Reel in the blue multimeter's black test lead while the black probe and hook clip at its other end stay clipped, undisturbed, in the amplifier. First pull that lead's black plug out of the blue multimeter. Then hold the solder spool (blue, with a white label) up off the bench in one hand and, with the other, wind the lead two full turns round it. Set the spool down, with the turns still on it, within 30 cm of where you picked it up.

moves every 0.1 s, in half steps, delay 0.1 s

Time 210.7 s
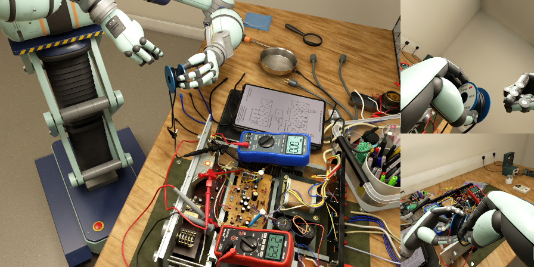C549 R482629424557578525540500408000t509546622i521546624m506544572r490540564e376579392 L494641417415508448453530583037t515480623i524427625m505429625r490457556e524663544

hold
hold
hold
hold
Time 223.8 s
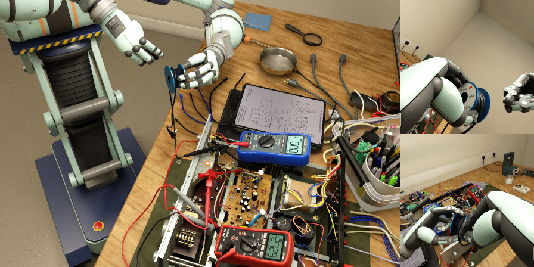C549 R482629424557578525540500408000t509546622i521547624m506544572r490541563e375579392 L494641417415508448453530583037t515480623i524427625m505429625r490457556e524663544

R468526480503498492500t502484502i499516503m500500502r500500502
R459542467504498490500t502479502i498521502m500500503r500499503
R457556461504498490500i497516500
R469566465506496489500t501491500
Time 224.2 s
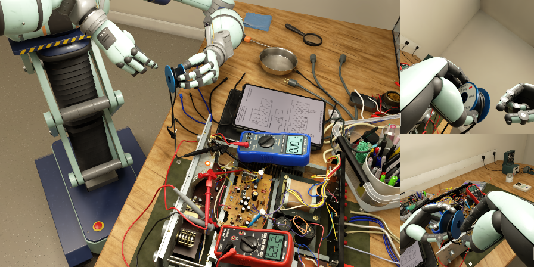C549 R476635419561575527540500408003t511533623i520559627m506543573r490541565e369585386 L494641417415508448453530583037t515480623i524427625m505429625r490457556e524663544

R481574469506496489500t502497501i498503500
R493584471504496490500i498501500e476590467
R499590470504498488500e483594472
R502592471506498487500
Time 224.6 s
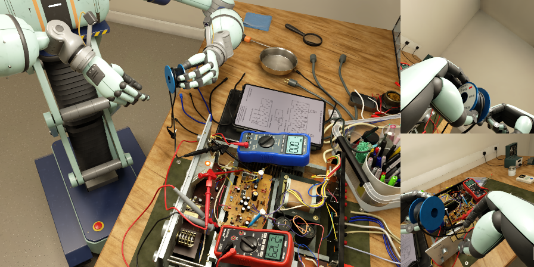C549 R472650411566568532543500410016t513525624i518568626m506543574r490540566e361602378 L494641417415508448453530583037t515480623i524427625m505429625r490457556e524663544

R505588474506496489500t501500500i499500500
R509576479504498490500
R515564488503498492500
R520552496502498495500t501500500i499500499e510574503
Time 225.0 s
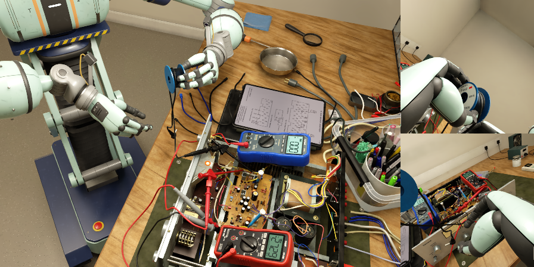C549 R474669405571561536545500411016t514525624i516569626m506543574r490540566e358623375 L494641417415508448453530583037t515480623i524427625m505429625r490457556e524663544

R525542503500498496500e507596508
R521530505500500496500e503598512
R514520503e501576513
Re501540508
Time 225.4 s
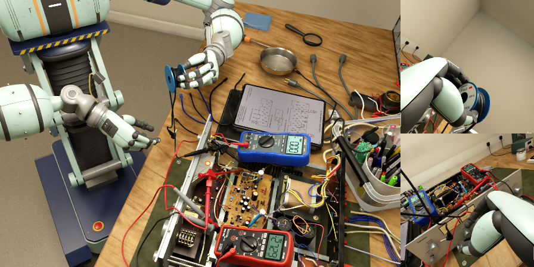C549 R479679404572558537546500411016t515525624i515568625m506544574r490540566e358645377 L494641417415508448453530583037t515480623i524427625m505429625r490457556e524663544

R501502504
hold
R497498503
hold
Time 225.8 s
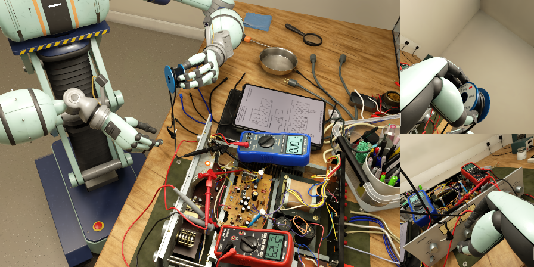C549 R480680404573558537546500411016t515525624i515568625m506544574r490540566e358646377 L494641417415508448453530583037t515480623i524427625m505429625r490457556e524663544

R500498504t501503500i500499500
R507498506502500499500
R512500508t501514497i501488497m500500498r500500498
R518500512t500501500i500499500m499500500r501500500
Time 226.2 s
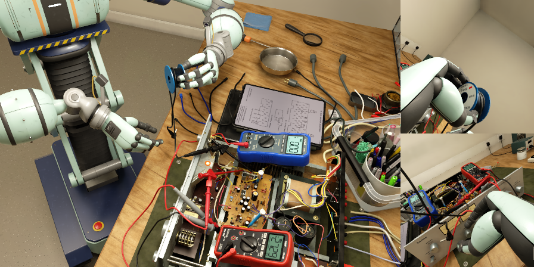C549 R481680405573557537546500411014t515527624i515568625m506544574r490540566e359647377 L494641417415508448453530583037t515480623i524427625m505429625r490457556e524663544

R520500513t500505499i500496499m499500500
R520502513499500498500t500494501i499505501m500500501r500500501e523520508
R520502513t500496501i499502501e520530512
R518506512e518530512
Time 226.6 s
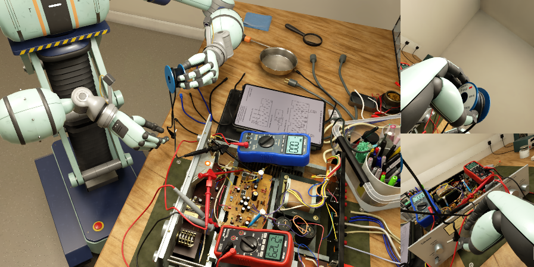C549 R485680407573557538546500411007t515532624i516563624m506543574r491540566e363649378 L494641417415508448453530583037t515480623i524427625m505429625r490457556e524663544

R515504511e515526511
R511504511e513522510
R507502506e509516507
R502500506e506508504
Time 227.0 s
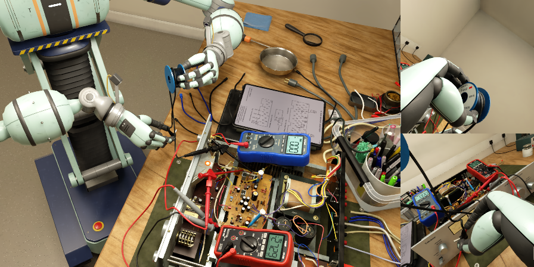C549 R489682408573557538546500411012t515528625i515566625m506543574r490540566e366655381 L494641417415508448453530583037t515480623i524427625m505429625r490457556e524663544

hold
hold
Rt500504500i500497500
Rt500506500i500495500
